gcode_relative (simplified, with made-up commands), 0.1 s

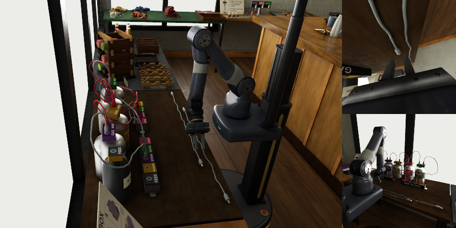R 310 199 64, -1 71 -70, -100 -1 1, 26. Base. Camera 698 1295 891, -18 -85 -49, -98 17 6

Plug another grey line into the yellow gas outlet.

G91 G1 X1.5 Y7.4 Z-7.3 A0.0 B0.0 C0.0 S25.1
